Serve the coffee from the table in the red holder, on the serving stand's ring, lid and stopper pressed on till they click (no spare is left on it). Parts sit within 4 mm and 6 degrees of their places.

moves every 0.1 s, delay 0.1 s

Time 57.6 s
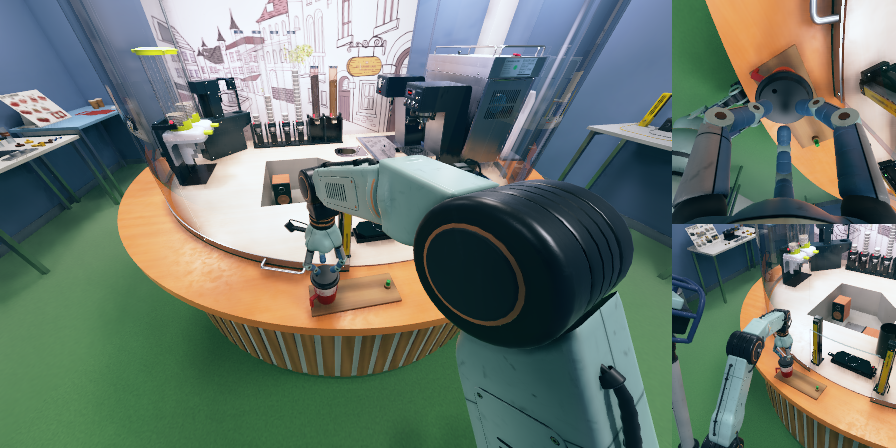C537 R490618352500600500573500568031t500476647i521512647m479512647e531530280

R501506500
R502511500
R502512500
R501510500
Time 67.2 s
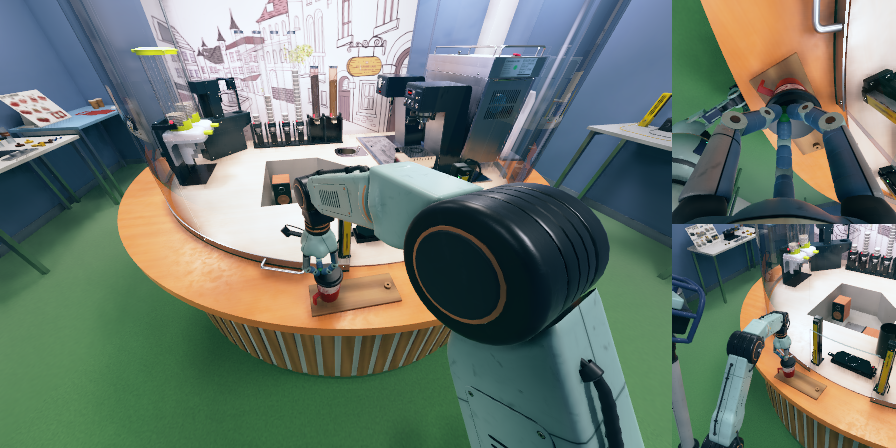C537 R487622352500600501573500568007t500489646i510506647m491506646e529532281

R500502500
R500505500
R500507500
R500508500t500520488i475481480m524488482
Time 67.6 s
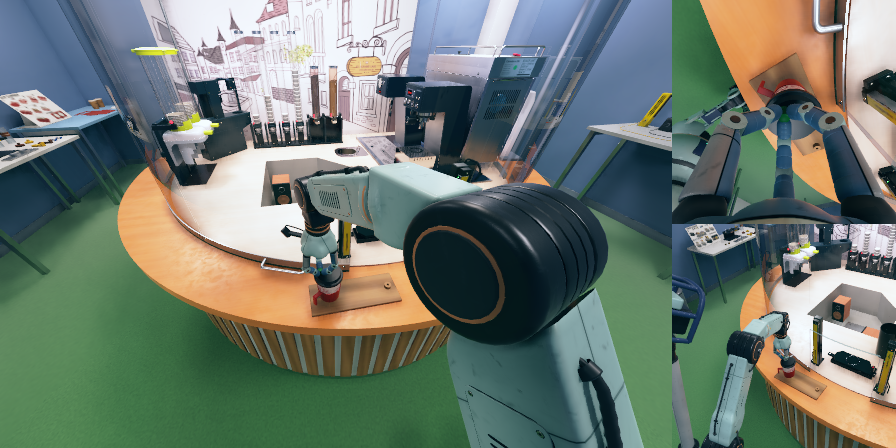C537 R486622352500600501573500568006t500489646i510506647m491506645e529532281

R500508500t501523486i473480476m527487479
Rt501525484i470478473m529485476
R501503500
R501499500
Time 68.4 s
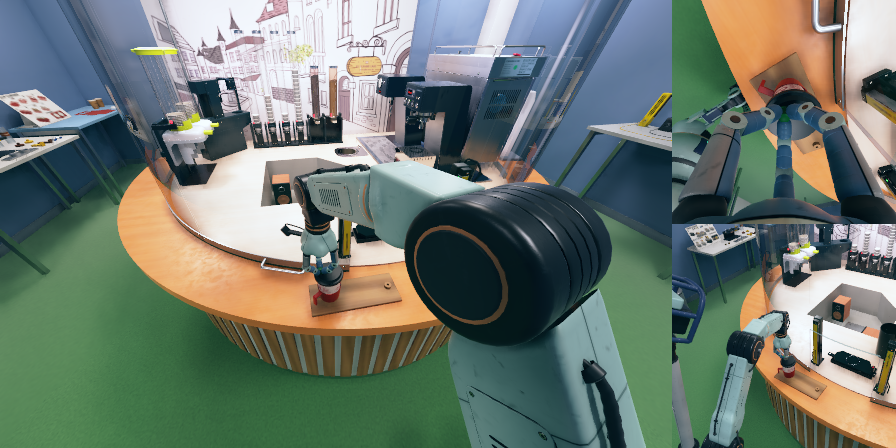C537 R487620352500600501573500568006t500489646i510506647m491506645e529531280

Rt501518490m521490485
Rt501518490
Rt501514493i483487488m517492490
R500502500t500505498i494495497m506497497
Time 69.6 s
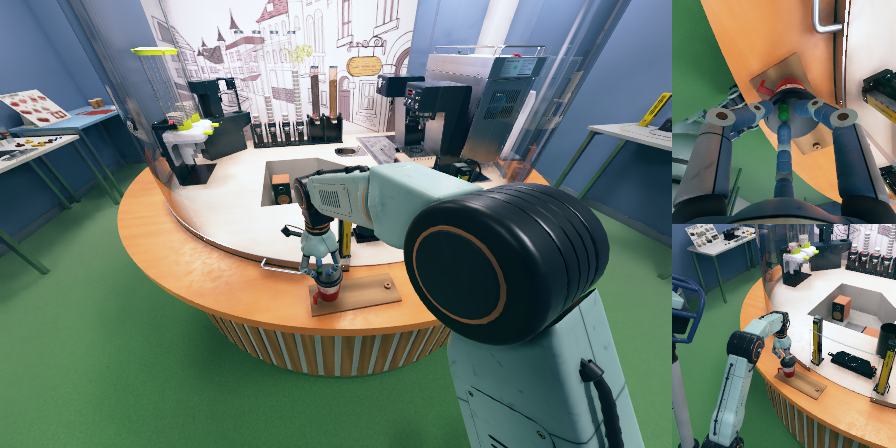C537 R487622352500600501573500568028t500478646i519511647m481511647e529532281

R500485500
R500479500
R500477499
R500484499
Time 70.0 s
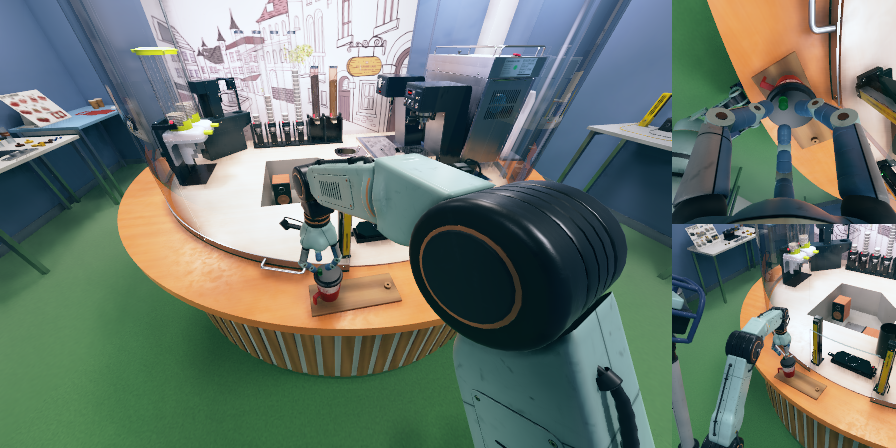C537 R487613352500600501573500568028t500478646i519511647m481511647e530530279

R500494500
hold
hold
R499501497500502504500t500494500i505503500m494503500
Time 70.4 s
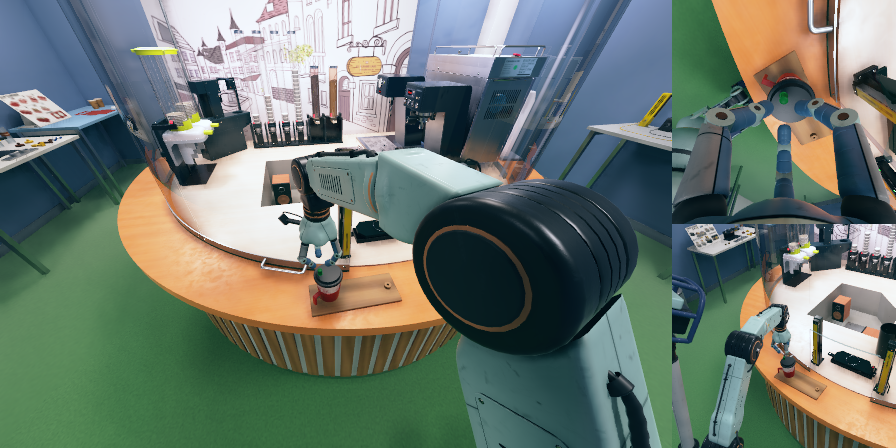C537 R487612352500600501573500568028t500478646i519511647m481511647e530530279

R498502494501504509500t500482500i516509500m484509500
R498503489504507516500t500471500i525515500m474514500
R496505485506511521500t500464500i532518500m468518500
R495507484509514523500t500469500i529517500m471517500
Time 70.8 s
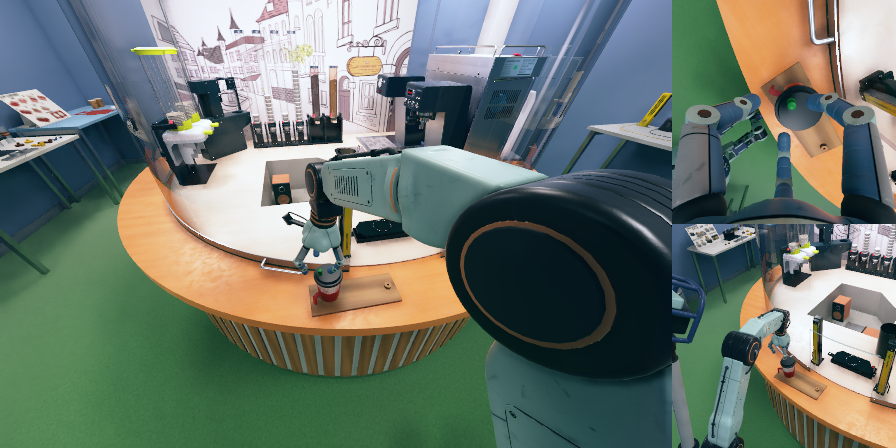C537 R485614347479598506578513561081t500450647i541524647m459524647e537524271

R493508485511516522500t500480500i519511499
R493509487513516519500
R493510490515516516500
R495509493516515511500
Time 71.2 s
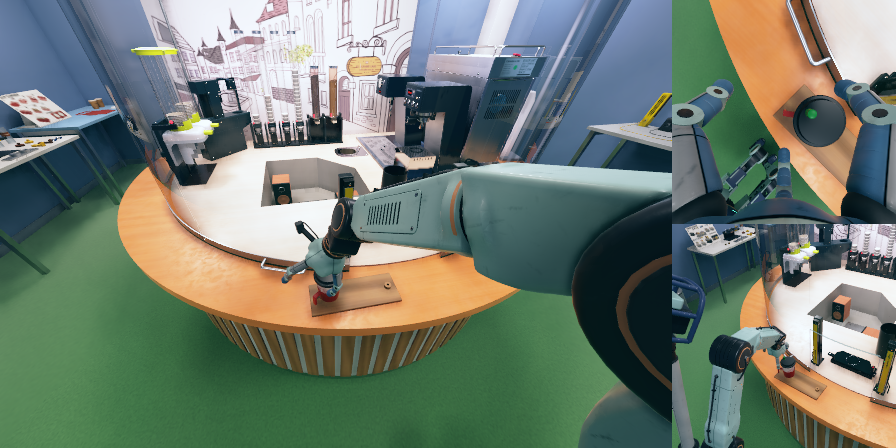C537 R481617343456584531585527545123t500431647i560535647m440535647e544517259

R496509495515514506500
R498510496514512501500
R498510496514511498500
R499510496514512495500
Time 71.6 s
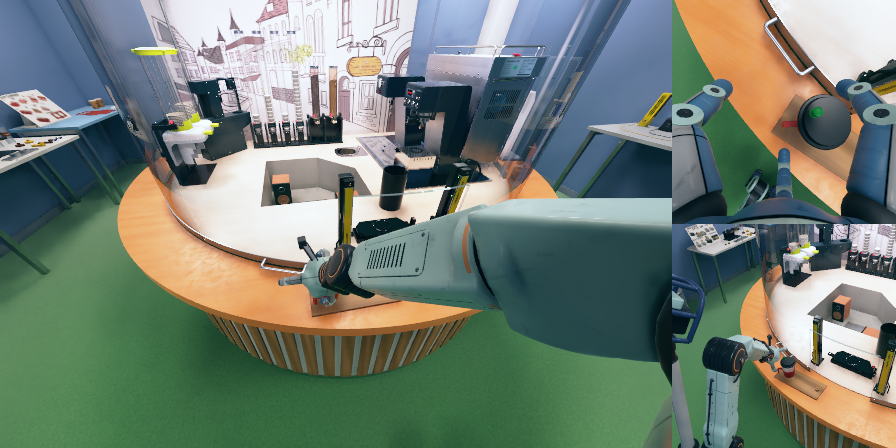C537 R480620342460574554591524535123t500430647i560535646m440535647e544516256

R502510495515512491500
R503511493515512486500
R503511491515513482500
R503510489515513479500
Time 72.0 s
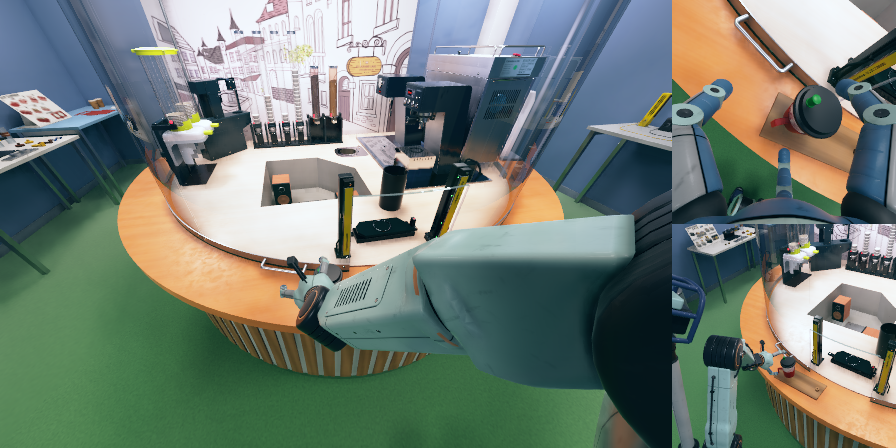C537 R482625339486563577598498519123t500430647i560535646m440535647e535518259

R503509487515512477500
R503507487514511476500
R503506488512510477500
R502505490508508483500
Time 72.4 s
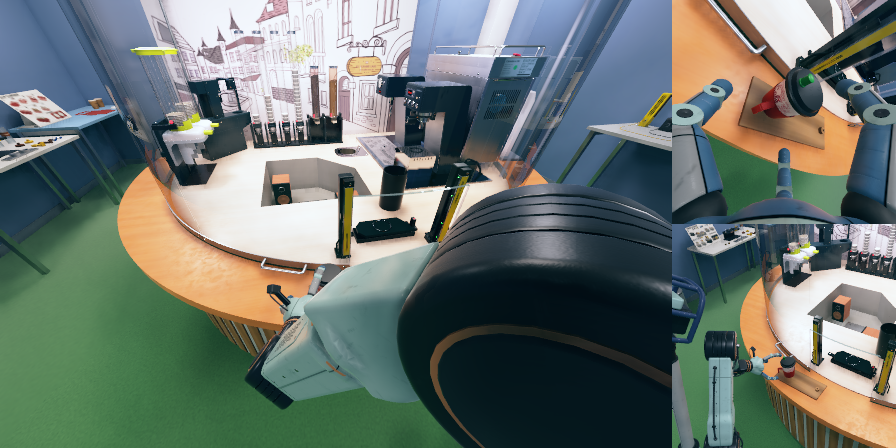C537 R485627334518545588593463500123t500430647i560535646m440535647e518526264

R501503493506505488500
R501501497503503494500
hold
hold
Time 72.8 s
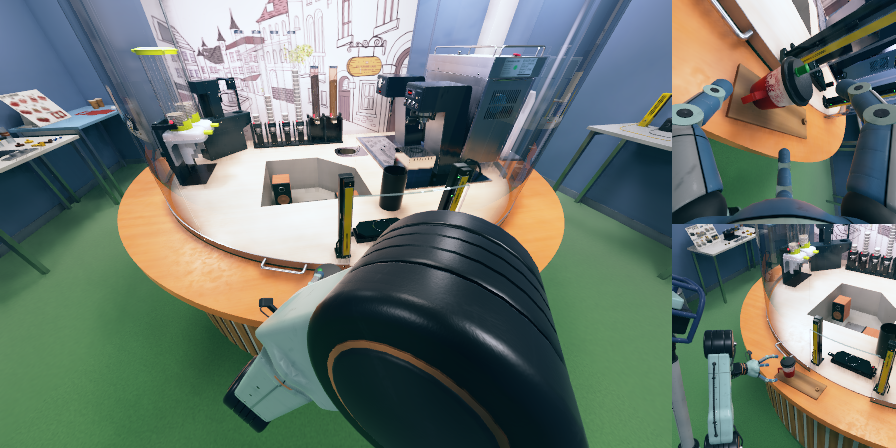C537 R486628332527538589588454493123t500430647i560535646m440535647e512529265

R502502507
R505505514
R508509522
R510512528
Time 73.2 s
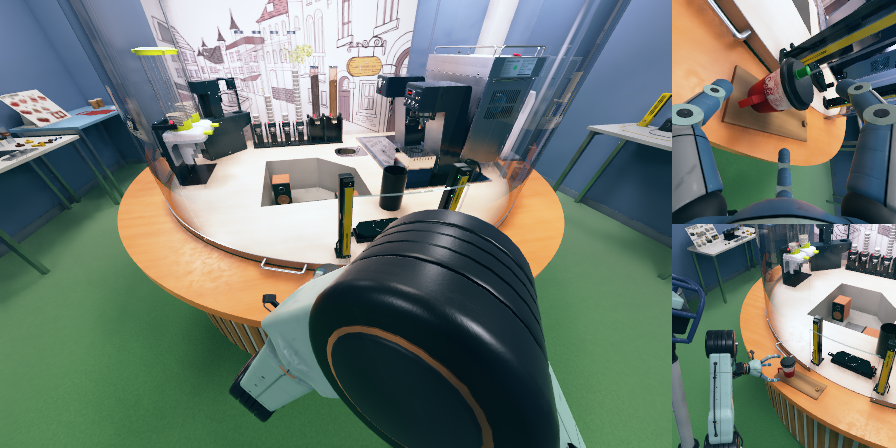C537 R488630338527538589588454493123t500430647i560535646m440535647e512531268

R510512530
R509512529
R508510525
R507508520
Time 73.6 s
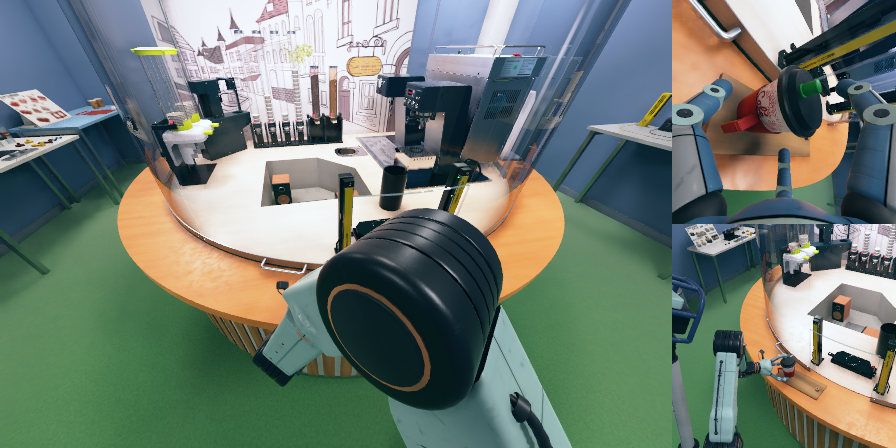C537 R491635350527538588588454493123t500430647i560535646m440535647e512536275

R505505513
R502503507
R501501503
hold
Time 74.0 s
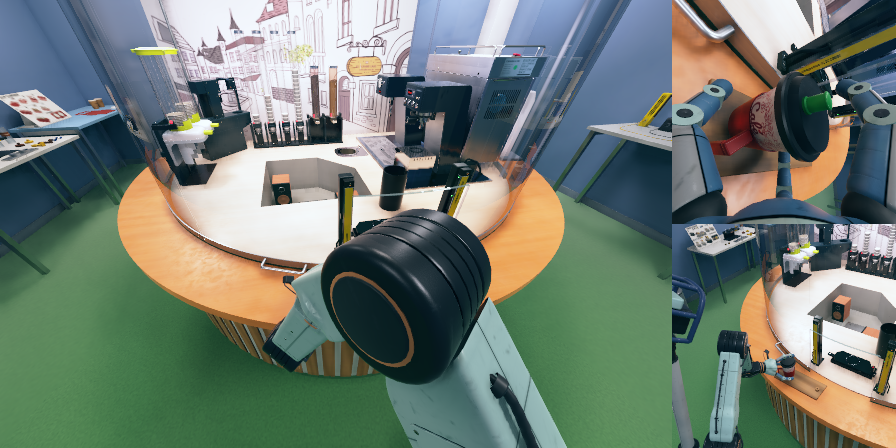C537 R493637354527538588588454493123t500430647i560535646m440535647e512537278

R500500500
hold
Rt500508500m505497500
Rt500515502m512493502
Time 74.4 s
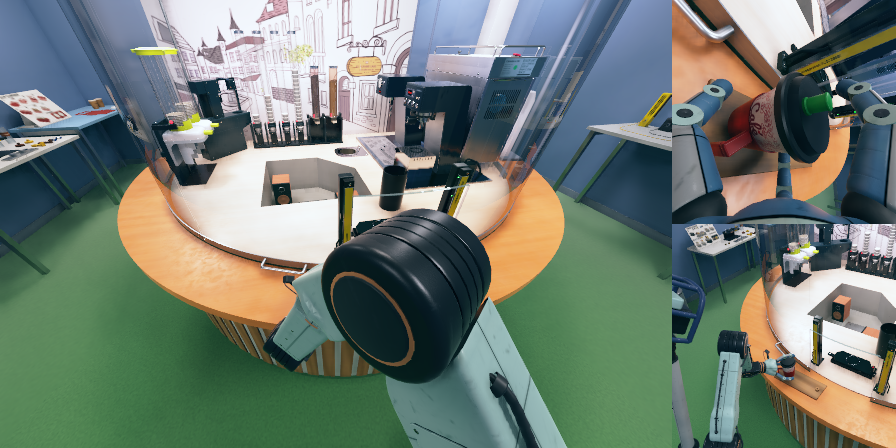C537 R493637354527538589588454493122t500432647i560535646m440535647e512537278

Rt500514502m512493502
Rt500512501m512493501
Rm511493500
Rt500505499m509494500
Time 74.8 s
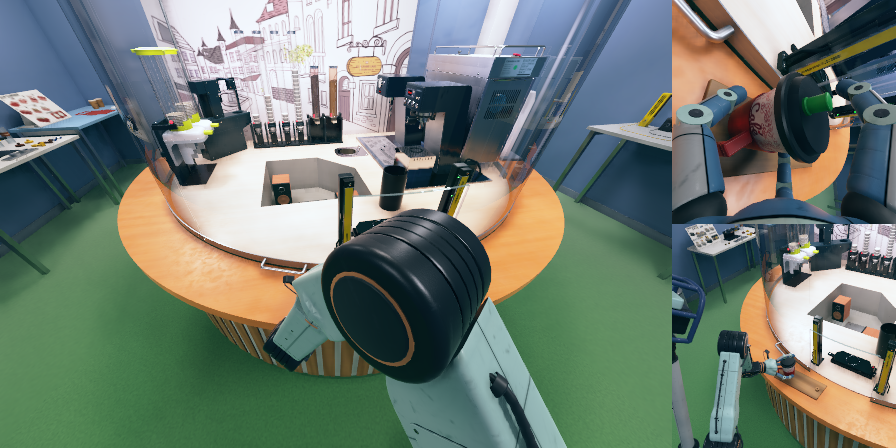C537 R493637354527538589588454493100t500448648i560535646m455526649e512537278

Rt500504499m507495499
Rt500504498m505497498
Rm505497498
Rt500505498m506497498
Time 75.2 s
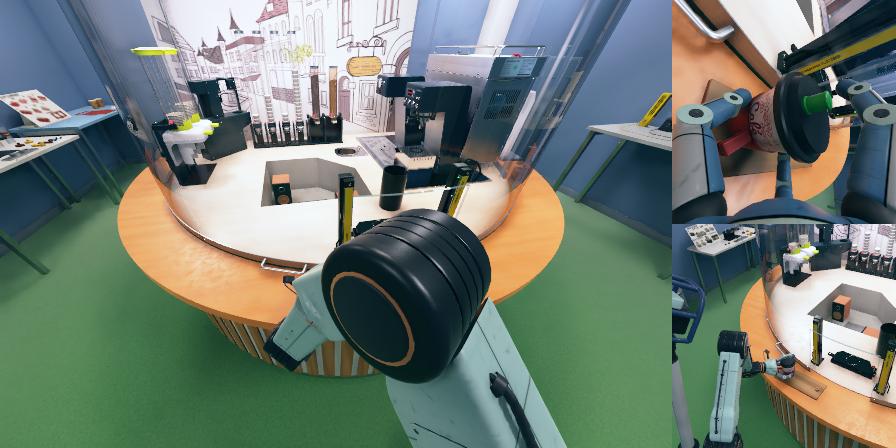C537 R493637354527538589588454493094t500451647i560535646m461523647e512537278

Rt500508498m508496498
Rt500510498m510494498
Rt500511498m511492498
R500499500t500511499m509490498
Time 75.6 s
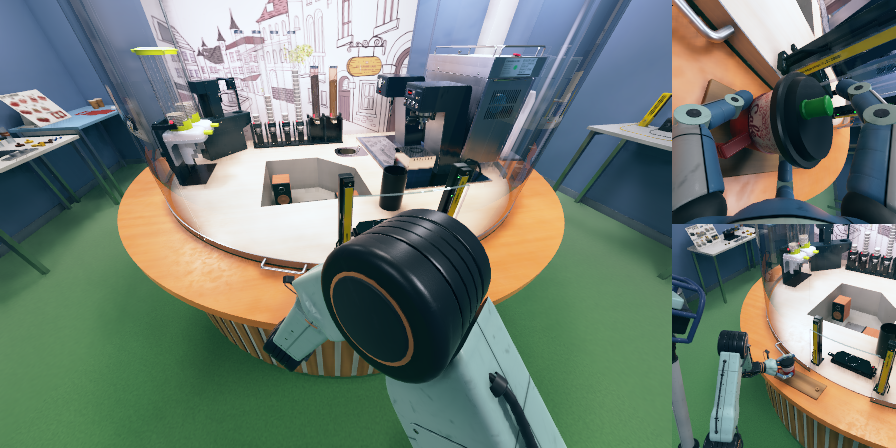C537 R493637354527538589588454493090t500454646i560535646m464524647e512537278

R500496500t500511500m508488498
R500493500
R500489500
R500487500
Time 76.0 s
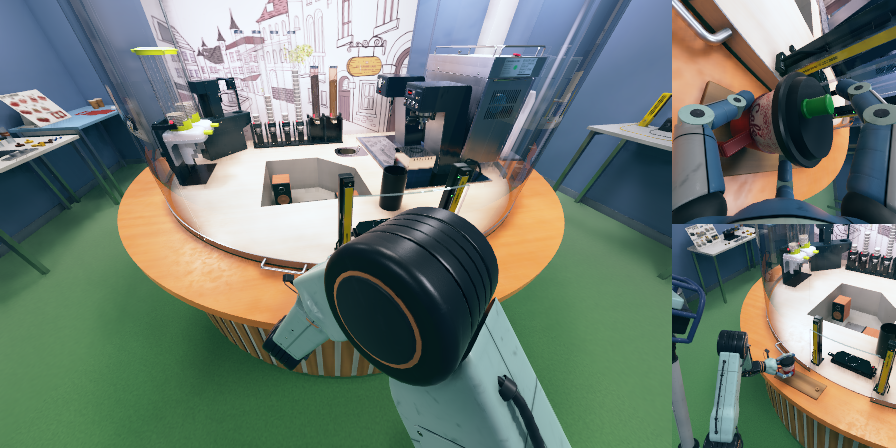C537 R493634354527538589588454493090t500454647i560535646m463523647e514535276

R500490500
hold
hold
hold
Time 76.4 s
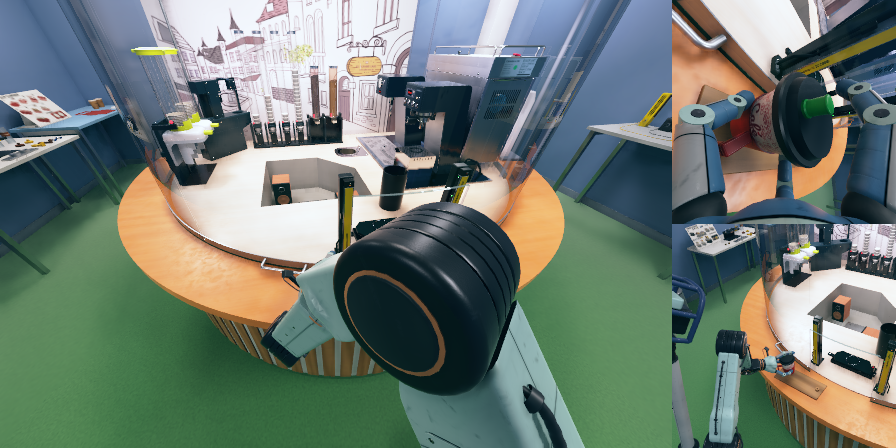C537 R493632354527538589588454493090t500455647i560535646m463523647e515534275

R505499501
R511499502
R519498504
R525497507
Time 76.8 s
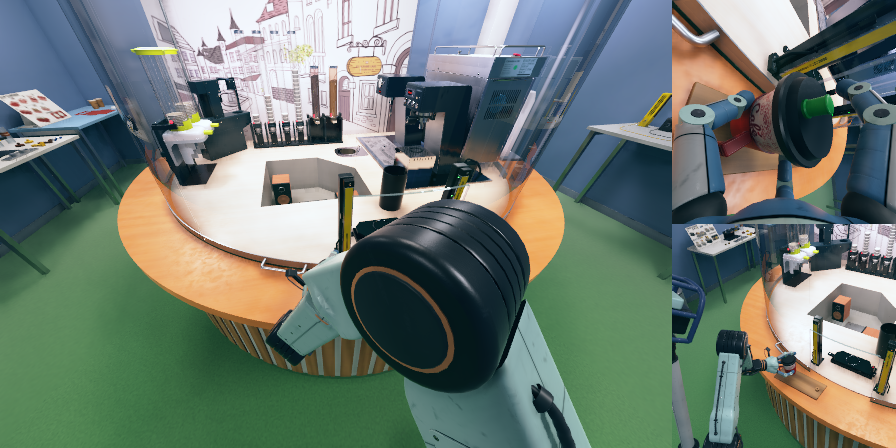C537 R497631355527538589588454493090t500455647i560535646m463523647e518533276

R533495510501499500500
R538494513
R540494517500499500500
R539494520500498500500
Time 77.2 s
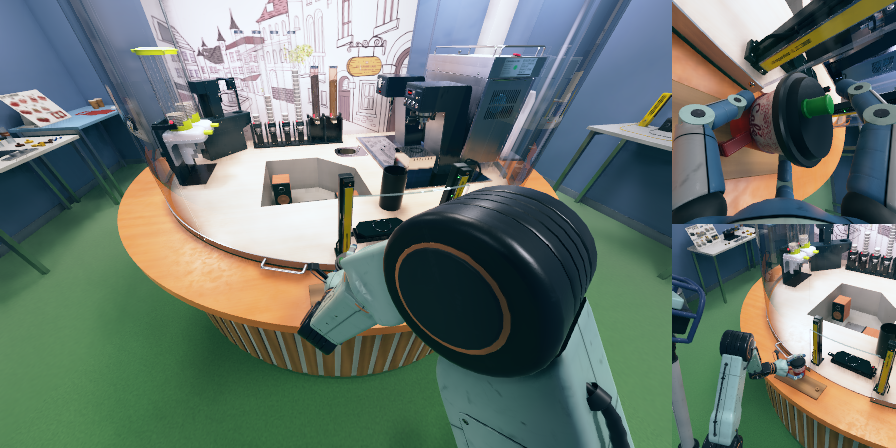C537 R512629361525537589589454494090t500455647i560535646m463523647e527530277

R539493522500497499500
R536492525500496499500
R533491528500496500500
R531491531500496500500
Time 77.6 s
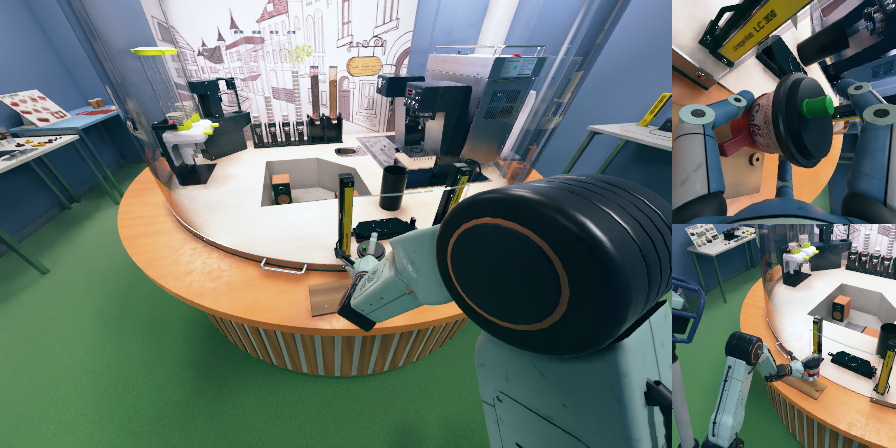C537 R528626373521537590589453499090t500455647i560535646m463523647e536528278

R528491533500495500500
R526491535500495500500
R523491537500495500500
R521491538500494500500
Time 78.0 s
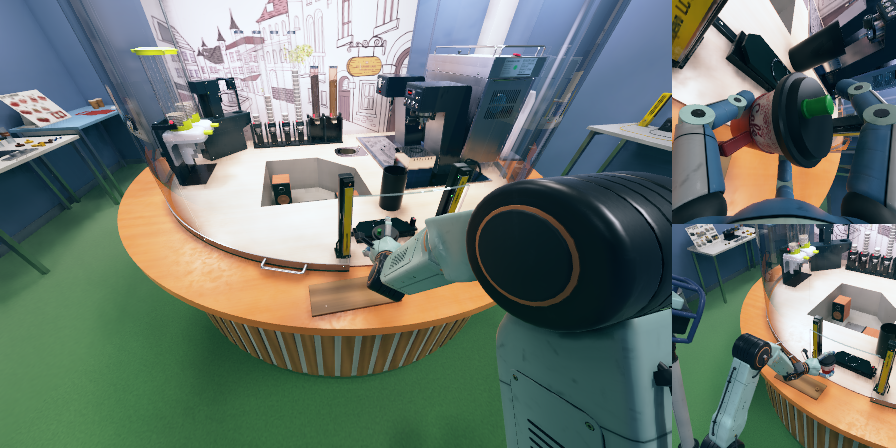C537 R539623388514538592588454505090t500455647i560535646m463523647e543529281

R519493539500494500500
R518495540500495500500
R517498540500496500500
R517501538501496500500
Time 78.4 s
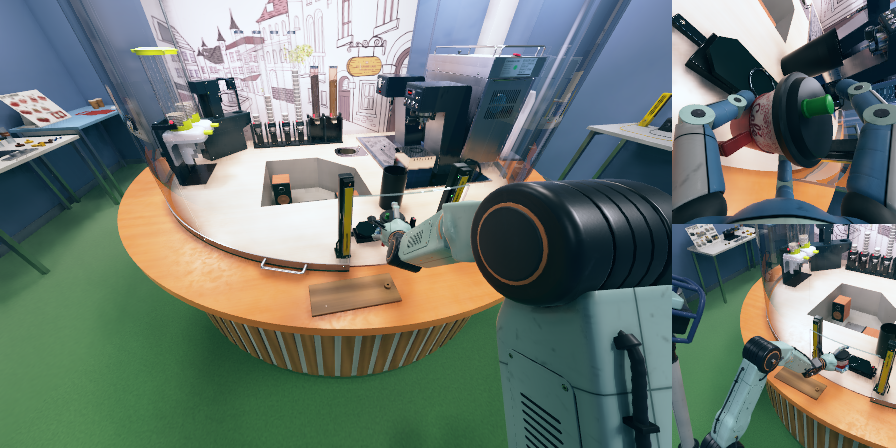C537 R546621406507538592588453512090t500455647i560535646m463523647e548534288

R514504533501496500500
R511505527
R507504519500498500500
R504503512
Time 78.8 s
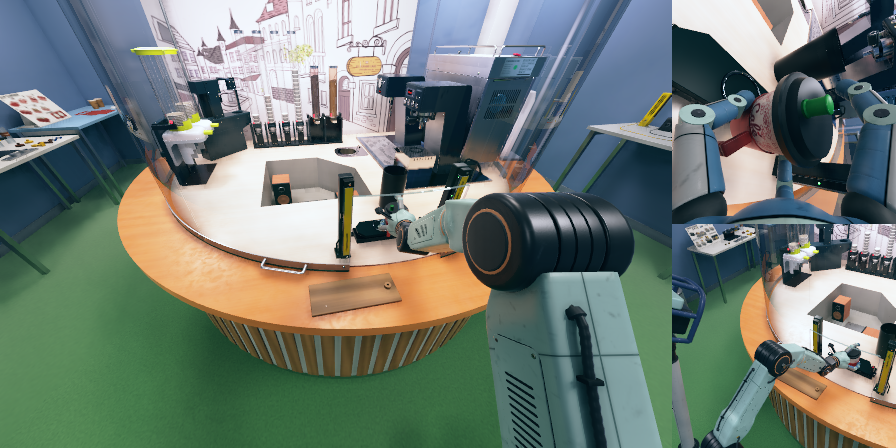C537 R551623418504538592587453516090t500455647i560535646m463523647e550541295

R502501506
hold
hold
hold
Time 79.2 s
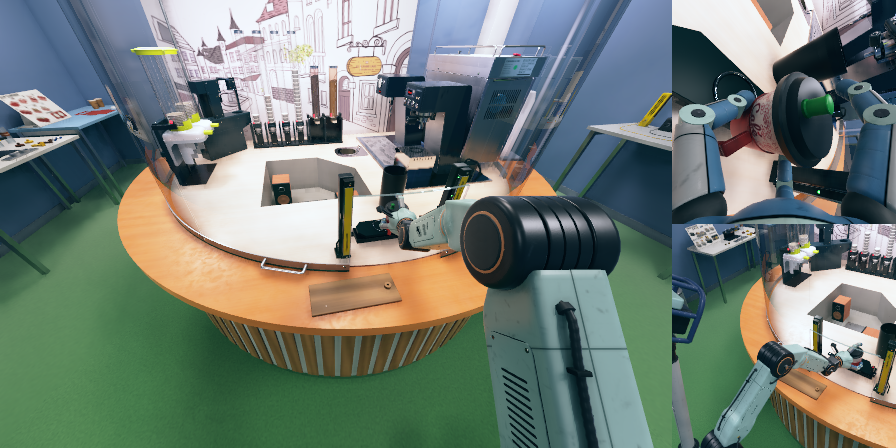C537 R552623419503538593587453516090t500455647i560535646m463523647e551542296

hold
R496500503501500501500
R493501507501500502500
R489502511502500502500
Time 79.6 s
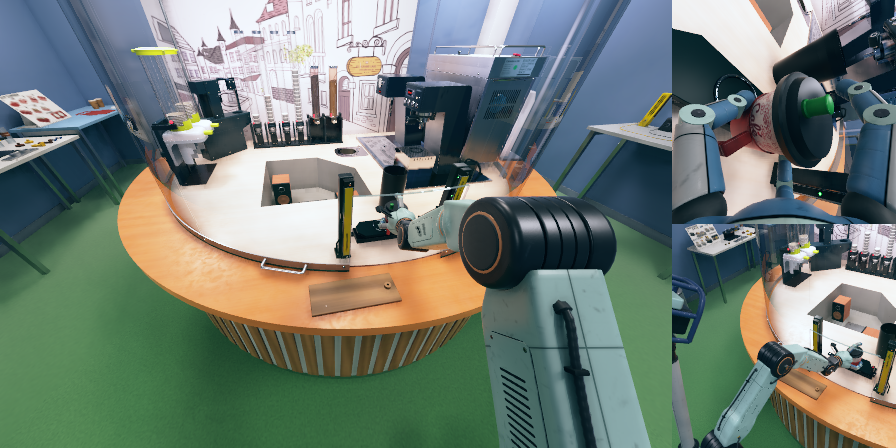C537 R550623421503537593588454516090t500455647i560535646m463523647e550543297

R486502514503500502500
R486504515
R488504513501500501500
R491503509
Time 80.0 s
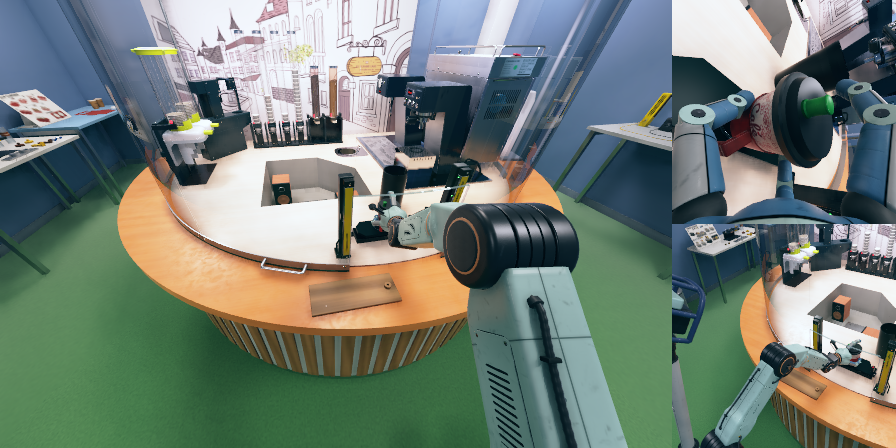C537 R544625427502535594589456514090t500455647i560535646m463523647e548548301

R495502505
R498503502
R499504501
R500503500
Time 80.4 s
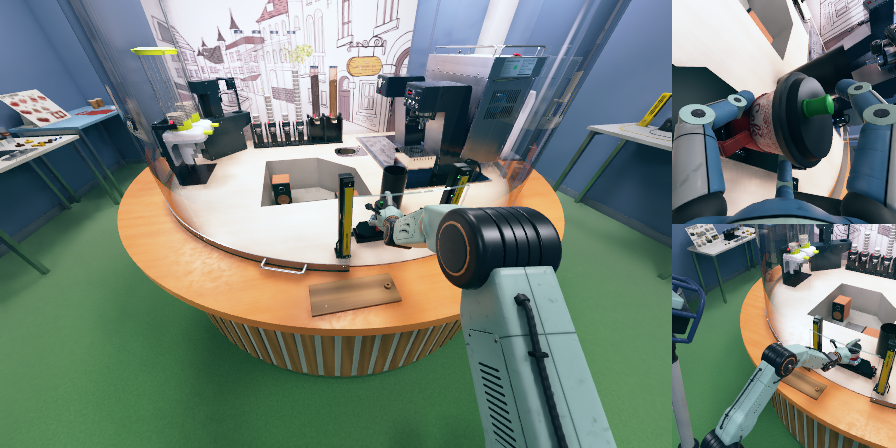C537 R543626428502534594589456514090t500455647i560535646m463523647e547550302

R500502499
R500501498
R500501498499500500500
R500500498498500500500
